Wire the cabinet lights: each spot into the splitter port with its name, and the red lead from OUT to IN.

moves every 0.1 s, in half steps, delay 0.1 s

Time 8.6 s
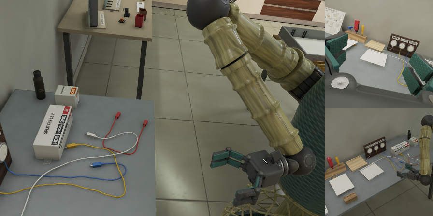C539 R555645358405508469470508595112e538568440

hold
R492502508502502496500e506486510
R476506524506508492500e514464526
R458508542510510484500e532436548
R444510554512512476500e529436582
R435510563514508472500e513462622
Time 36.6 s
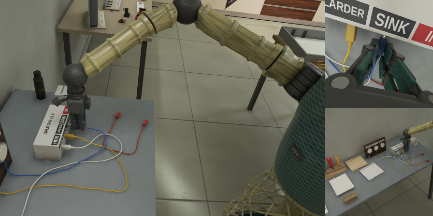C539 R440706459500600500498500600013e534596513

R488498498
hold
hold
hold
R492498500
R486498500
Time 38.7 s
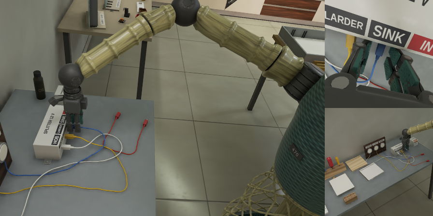C539 R437706458499600500498500600037e533597511

R516456502500534508500
R534452512500552514500e536430524
R550468524498564518503
R562486533496570518503
R566498537494572518500
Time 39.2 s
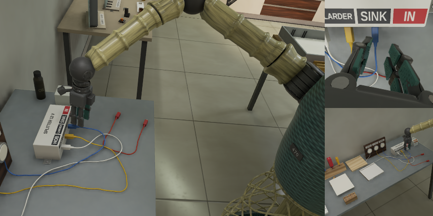C539 R445698462488599501539504592040e542580519

R568502537490572518500
R568502537488572520500
R568502537486568518500e544418484
R564502535486566518503e536404446
R556500530486560516500e531412436
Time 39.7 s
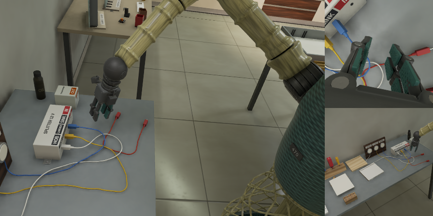C539 R463699472472596503584523549042e554559517

R550500526486552514500e523430436
R546502524488546514500e519440432
R532502518490532510500e510460444
R516500508494518504500
R508498504498510502500
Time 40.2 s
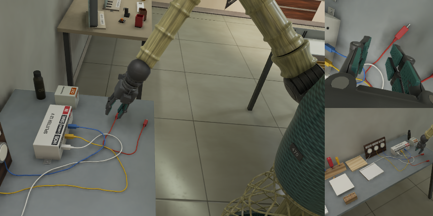C539 R474699478462592504592538510043e559546503

R506500504498508502500
R508500502498506502500
R510500502498506502500e504502514
R508500504498506502500e506510534
R506500506498508502500e508514544
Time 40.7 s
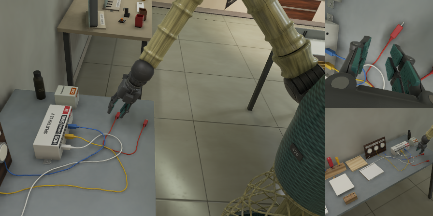C539 R476699479461592505592539503043e560545505

R506500504496508502500e510514544
R508502498496506502500e509526562
R512508492498504500500e509554602
R512510494498504500500e513582632
R508504502496506502500e523596640
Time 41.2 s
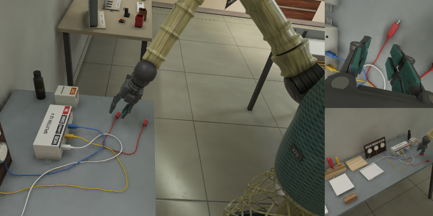C539 R479700479460592505592540497043e563557527

R502490510496508504500e533602636
R504488510498508506500e531594610
R506496504498506504500e523580580
R506500500496506502500e517568558
R506500502496508502500e518564552
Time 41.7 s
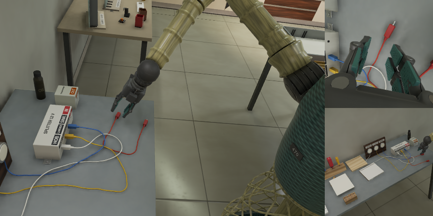C539 R480699481458591505590542490043e569579553

R508496506498508504500e520564550
R508500500498506504500e516568546
R506504492496504502500e512572540
R506504494496504502500e512572536
R506500502496506502500e518570536
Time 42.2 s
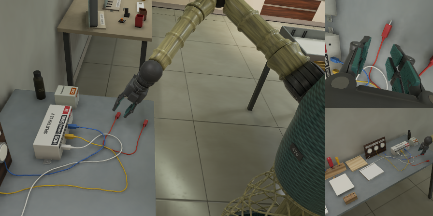C539 R482700481457590505588544483043e573598565

R508494510498508504500e524570538
R508498506498506504500e520568530
R506502496496504502500e514570524
R506504490496504502500e508570516
R506500498496506502500e512566516
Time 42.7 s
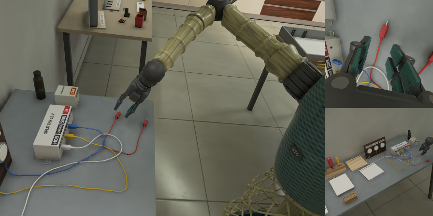C539 R484700481455589505586545477043e577616572

R506498508496506504500e520562518
R506494518498506504500e522552516
R504496512500504502500e514530510
R502498502
hold
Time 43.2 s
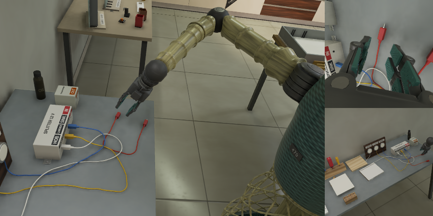C539 R485699484454588506584546472043e581627575

hold
R492508502498500488500
R482518506496498474495
R476522506496498466500
R478520506496498464491
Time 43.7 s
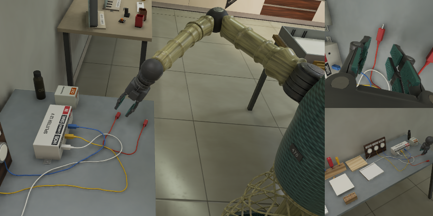C539 R482702485465593504589535472038e577625572

R478520506496498466500
R478524506496498466500
R480532504496498468497
R482538504496498472500
R490540502498498484500
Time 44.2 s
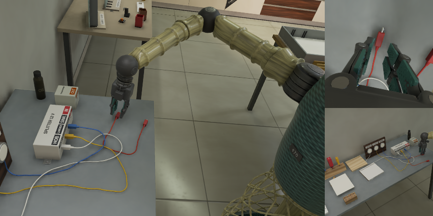C539 R476709487495600500596505473030e565625564

R496534500
R502520500500500500500
hold
hold
hold
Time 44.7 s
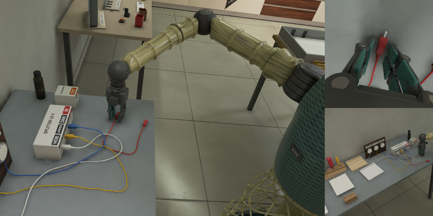C539 R475715487500600500596500474030e564626562

R500498498500500500470
hold
hold
hold
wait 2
R500488498500492502500e504502504
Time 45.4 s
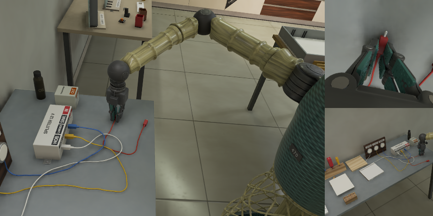C539 R475715487500600499596500474013e564626562

R498468498500476506500e512500510
R490458494502456510500
R480460488504440514500
R468470482506432516500
R460484480508430518500
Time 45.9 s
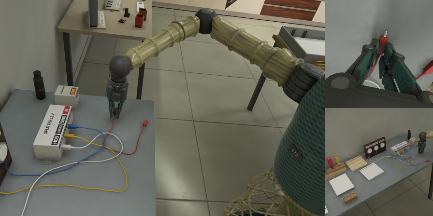C539 R472707485492600500599508510013e564624563

R458490478510428518500
R458492478512428518500
R458490478514430518500e488502490
R458492478516430518500
R458492476518430518500
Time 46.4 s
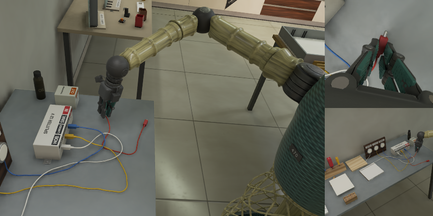C539 R461705480476597500570517569013e560623559

R458492476520432518500
R458492476522432514500
R456494476522430508500
R458500482518440488500
R464510488512458462500e439502431
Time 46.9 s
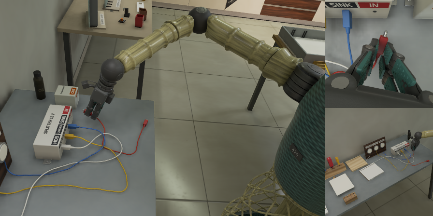C539 R449703474467594499512506599013e553621551

R470514492508476452500
R474516494504490458500
R482510496502498472500
hold
hold
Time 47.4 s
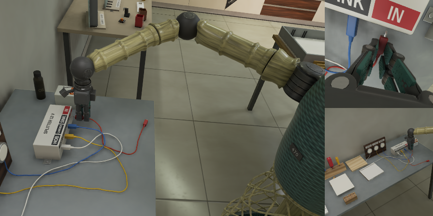C539 R442707472500600500498500600013e540623535

hold
hold
R496500500
R494500502498500500500
R492500500
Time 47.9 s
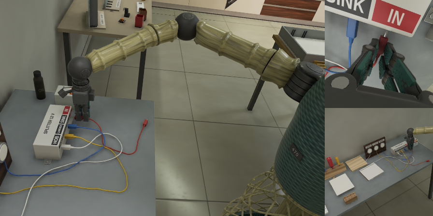C539 R441707472500600500498500600013e540623535

R492500498
R490498498
R490498498
hold
hold
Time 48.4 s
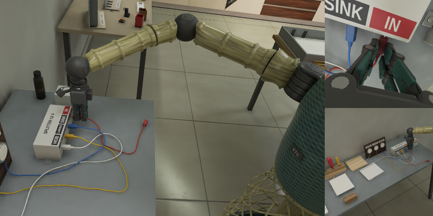C539 R440707472500600499498501600013e539623534

R496500500
hold
hold
R490500500
R486500500
R482500500
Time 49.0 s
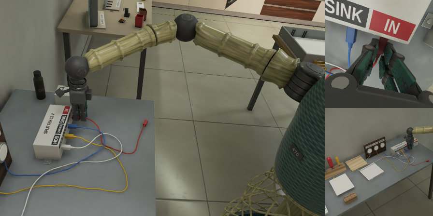C539 R439707472501600499497501600013e539623533

R480500500
hold
hold
R492500500
R496500500500502504523
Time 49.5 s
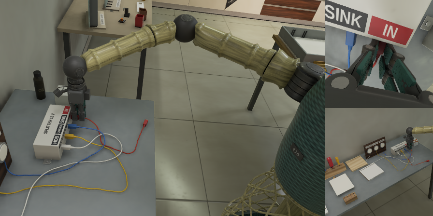C539 R438707472501600499498501600013e538623532

R498500500
hold
hold
hold
hold
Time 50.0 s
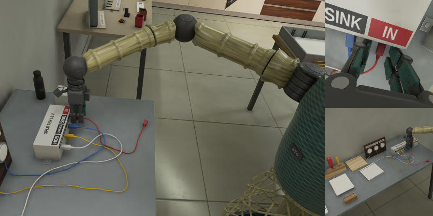C539 R437707472499600499498501600037e538623533

hold
R506478500502510502500
R516460500504522506500
R544456498506536510500
R572468499508548514500
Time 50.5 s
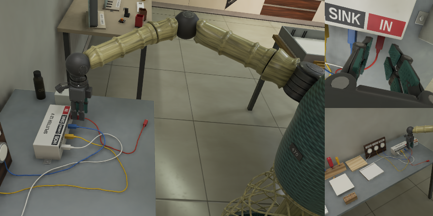C539 R442701472495600502514498599037e542619537

R590484501508552516500
R600496501506550516503e549490560
R602502499504550516500e548500556
R602504499502550516503e546500550
R604504499502548518500e546502548
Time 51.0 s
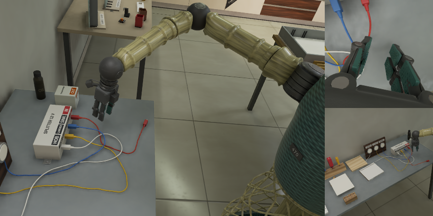C539 R467699472483598512557500582041e555616553

R604506499502548518500
R602504499500548518500
R602504497498548520500
R604504499498548522500
R602504499496546522503
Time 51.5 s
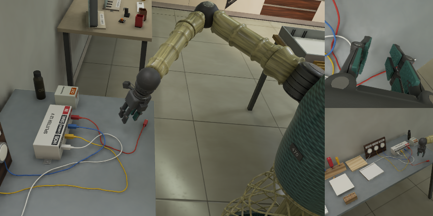C539 R495700472471593521586515550041e565617563

R598504499496544522500e526520524
R590504499496540520500
R570504499496532516500
R548502498496522510500
R524502498498510504500
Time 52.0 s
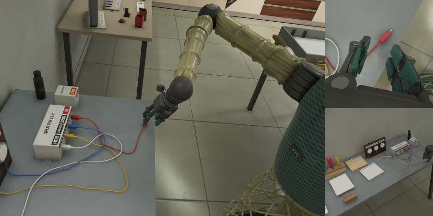C539 R515701472464589527593531521044e570621567

hold
R500500500
hold
R500500500500502500497
R494504504492508494500
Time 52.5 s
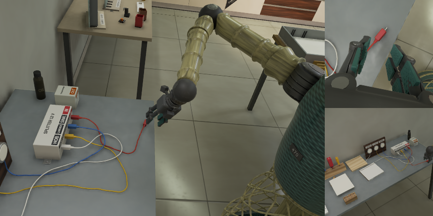C539 R517701472464589528593532518041e571621568

R486510508484514488500
R482512512478518486500
R482514514476520484495
R484514514478522482500
R482514512480522482500
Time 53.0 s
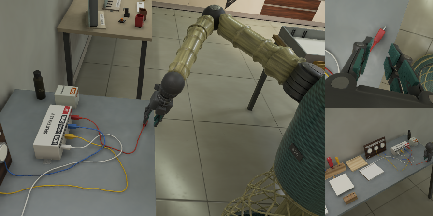C539 R512704475480597516598521497036e575623571

R482514512480522482497
R482514514480522482495
R484522514482520482500
R484532510486516484500
R490538506492510490500
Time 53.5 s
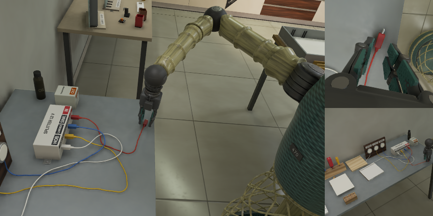C539 R508710479498600501597502476031e577625572

R496534500496504496500
R502520498
hold
hold
hold
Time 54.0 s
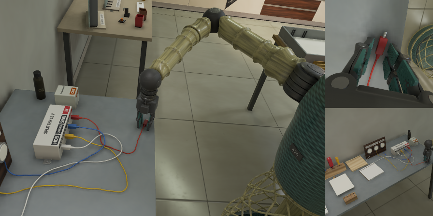C539 R507715479500600500597500474031e576626572

R500498500500500500470
hold
hold
hold
hold
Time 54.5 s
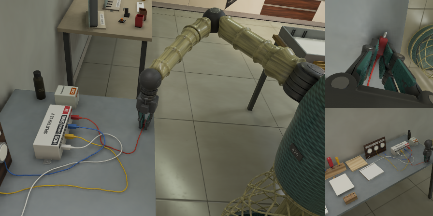C539 R507715479500600500597500474013e576626572

hold
R500488500500492502500
R496468500502476506500
R480456508502458512500
R454460518504442516500
R430472529506432518500e508502506
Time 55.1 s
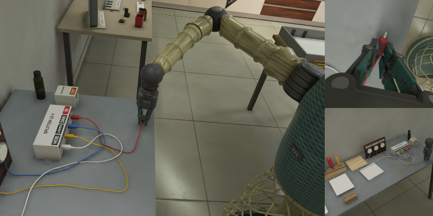C539 R502708481493600500600507503013e578624573

R416484535508430518500
R412492539510430520500
R410492539512430520500
R410490539516430520500
R408492539518430522500
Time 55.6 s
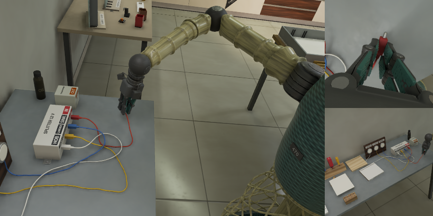C539 R479705491476597499575519564013e577624573

R408492537520430522500
R410492537522432522500
R410490537526434520500
R412492539528436520500
R422492533524444518500e486502490
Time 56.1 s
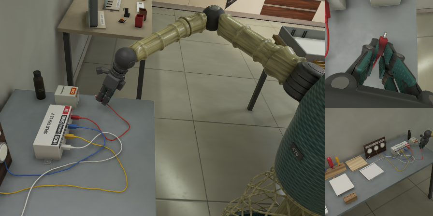C539 R454703502460592499519509598013e573623570

R442494523520458516500e492504494
R464496514514474510500e494506496
R484496506e500502500
hold
R502498500500500502500
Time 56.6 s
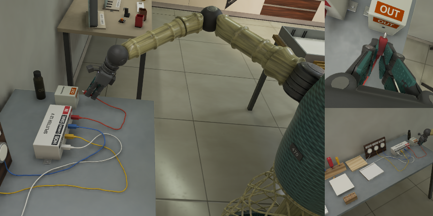C539 R445702506453588499497500600013e571624568

hold
hold
R498504498500500486500
R496508496500500472500
R494510496500500464500
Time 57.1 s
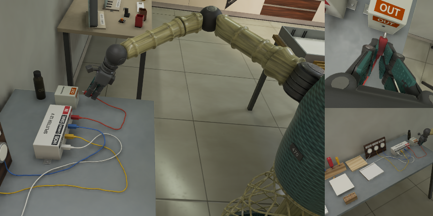C539 R445703506461592498497501600013e568623566

R494510496502502464500
R494508496502500464500
R492508496502500464500
R486510496500500466500
R484510496500500474500
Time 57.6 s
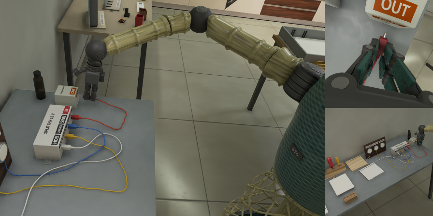C539 R443706506494600499498501600013e554621552

R490506498502500486500
hold
hold
hold
hold
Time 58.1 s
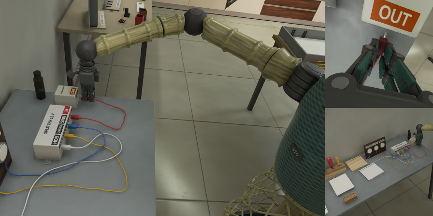C539 R441707506500600500498500600013e550621548

hold
R496498498
R492498498
R488498498
R488498498
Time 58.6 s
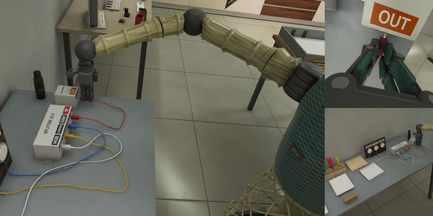C539 R439707505500600500498500600013e549621547

R488498498500500500500
R490500498
R492500498
hold
R496500500
hold
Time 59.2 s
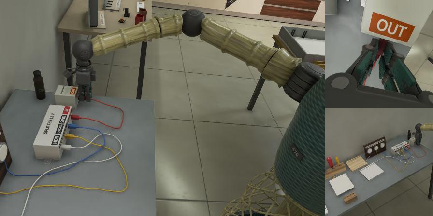C539 R438707505500600500498500600013e548622545

R494500500
R490500500
R486500498
R482500498
R480502498
hold
